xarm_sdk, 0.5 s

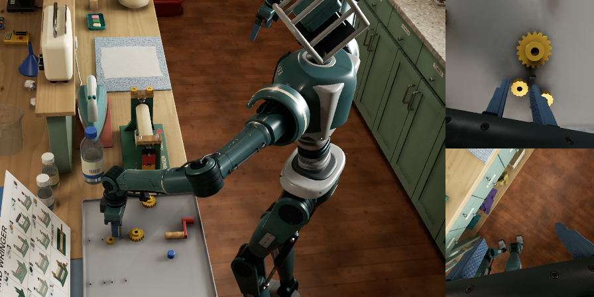R 357 -289 1193, 26 1 -96, 0 -100 -1, 110. L 368 564 887, 0 -1 -100, -43 90 -1, 34. Base. Camera -415 1521 2286, 33 -68 -65, -86 -50 9
right.set_servo_cartesian([356.6, -288.5, 1192.9, -179.4, -15.2, -0.1])
right.set_gripper_position(850)
left.set_servo_cartesian([367.6, 564.0, 887.0, -179.6, -0.3, -154.3])
left.set_gripper_position(262)
base.move(0.0, 0.0, 0.0)

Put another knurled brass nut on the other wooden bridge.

right.set_servo_cartesian([356.7, -288.4, 1192.8, -179.4, -15.2, -0.1])
left.set_servo_cartesian([367.6, 564.0, 880.7, -179.6, -0.2, -154.4])
left.set_gripper_position(107)
base.move(-0.2, -0.1, 0.0)
